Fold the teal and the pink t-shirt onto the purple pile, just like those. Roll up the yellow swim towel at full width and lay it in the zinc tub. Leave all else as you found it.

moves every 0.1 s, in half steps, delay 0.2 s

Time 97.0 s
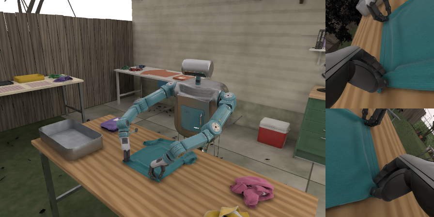C521 R450690533500600500518500402013t515533624i521561625m504561625e464633624 L499690490500600500599500483013t515467624i521439625m504439625e577635528

Ri500503500
hold
Rt500498500i500502500m500502500 Lt500503500i500498500m500498500
Rt500497500i500504500m500504500 Lt500504500i500496500m500496500
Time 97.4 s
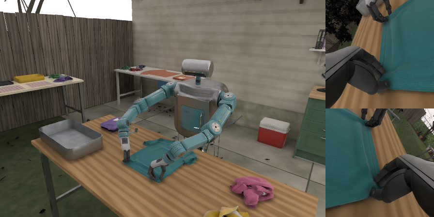C521 R450690533500600500518500402020t515529624i521564625m504564625e464633624 L499690490500600500599500483020t515470624i521436625m504435625e577635528

Li500497500
Lm500498500
Rt501498500i500502500m500502500 Lt500502500i500498500m500498500
Rt501497500i500503500m500503500 Lt500503500i500497500m500497500
hold
Rt500498500
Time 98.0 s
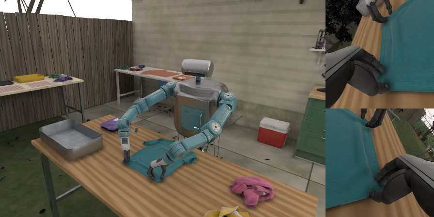C521 R450690533500600500518500402028t515526624i521569625m504568625e464633624 L499690490500600500599500483028t515475624i521432625m504431625e577635528

Rt500498500i500501500m500502500 Lt501502500i500498500m500499500
Lm500499500
R500496500t500498500i500501500 L500498500500498500500m500499500
R501484502500502500500 L501486502500494500500t500501500
R503470505500504500500i500501500 L505470504500488500500t500501500i500499500m500499500
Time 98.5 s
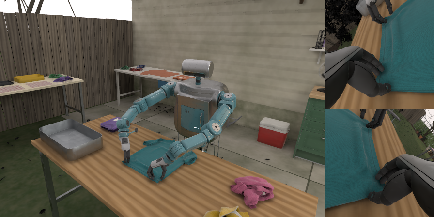C521 R450690533500600500518500402034t515523624i521571625m504572625e464633624 L499690490500600500599500484034t515478624i521428625m504429625e577635528

R506454508500506500500 L508452507500482500500
R508442509500508500500 L508442509500476500500
R508438509500508500500 L507440511500476500500
R508444509500506500500 L507446511500478500500
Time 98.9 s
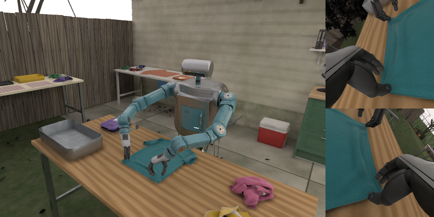C521 R452679535500600500513500401035t515522624i521572625m504572625e460629628 L501679492500600500600500498036t515478624i521428625m504428625e585637524

R505458506500506500500 L507458506500484500500
R503472505 L503472503502488501500
R501486502 L502486501
hold
